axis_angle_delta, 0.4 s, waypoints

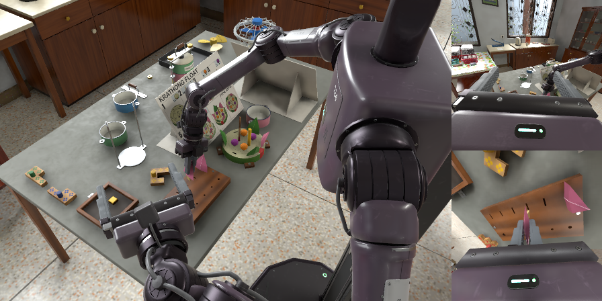R 524 -197 102, 7 32 -95, -62 -73 -29, 10. L 457 258 590, 57 -82 -7, -82 -57 0, 110. Base. Camera 246 594 1041, 13 -69 -71, -98 -19 0

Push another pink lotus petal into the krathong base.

right position: -3.0 -1.7 1.4; rotation: -0.01 0.01 -1.00 26.4; gripper: 0.0
left position: 0.0 0.0 0.0; rotation: 0.60 -0.65 0.47 0.1
base: 0.0 0.0 0.0
